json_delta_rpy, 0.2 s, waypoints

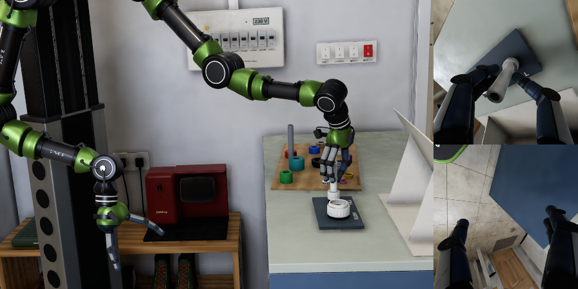R 295 -145 834, 47 28 -83, 42 76 50, 126, tips 0 -75 146, 12 74 147, -12 74 147. L 686 268 970, -5 -24 -97, 21 94 -25, 22, tips 0 20 145, 12 -19 146, -12 -19 147. Base. Camera 1333 -1200 1500, -56 79 -26, 82 57 -5

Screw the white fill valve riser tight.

{"right": {"position": {"x": 0.2, "y": -0.1, "z": -0.1}, "rotation": {"roll": 0.3, "pitch": 0.1, "yaw": -0.2}, "thumb": {"thumb_x": 0.0, "thumb_y": 0.1, "thumb_z": 0.0}, "index": {"index_x": 0.0, "index_y": -0.1, "index_z": 0.0}, "middle": {"middle_x": 0.0, "middle_y": -0.1, "middle_z": 0.0}}, "left": {"position": {"x": -1.1, "y": 1.0, "z": 0.0}, "rotation": {"roll": 0.7, "pitch": -0.3, "yaw": 61.3}, "grip": 0.19, "thumb": {"thumb_x": 0.0, "thumb_y": 0.6, "thumb_z": 0.0}, "index": {"index_x": 0.0, "index_y": -0.3, "index_z": 0.0}, "middle": {"middle_x": 0.0, "middle_y": -1.1, "middle_z": 0.0}}, "base": {"forward": -0.3, "left": 0.0, "turn_left": 0.0}}
